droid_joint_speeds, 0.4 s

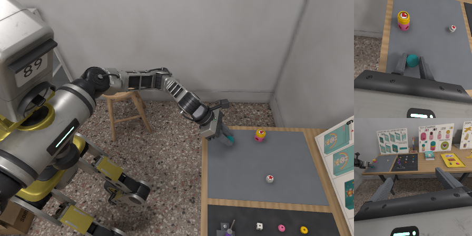R joints -10 58 90 144 -69 89 9, 260 -324 286, 89 34 -29, 39 -91 13, 110. L joints 43 54 -38 117 -144 83 51, 529 284 29, 69 9 -72, 13 -99 0, 32. Torso joints 242. Base. Camera 568 -222 691, -29 60 -74, 93 37 -6

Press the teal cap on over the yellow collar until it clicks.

[0.00, 0.00, 0.00, 0.00, 0.00, 0.00, 0.00, 0.00, 0.38, -0.17, 0.02, -0.43, 0.13, 0.13, -0.26, 0.82, 0.000, 0.000, 0.000, 0.000]
